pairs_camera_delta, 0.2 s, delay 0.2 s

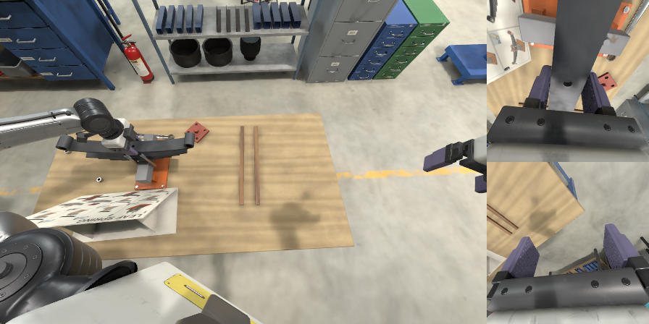R 463 24 377, 0 38 93, 89 43 -17, 94. L -405 -60 636, 1 38 93, -2 -93 38, 45. Base. Camera 1595, 0 -38 -93

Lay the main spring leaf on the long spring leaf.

R: position x=+0 y=-1 z=+0 | L: position x=-19 y=-8 z=+11 rotation rx=+0.5 ry=-0.9 rz=-1.5 grip=-10 | base forward=+0 left=+0 turn_left=+0.0
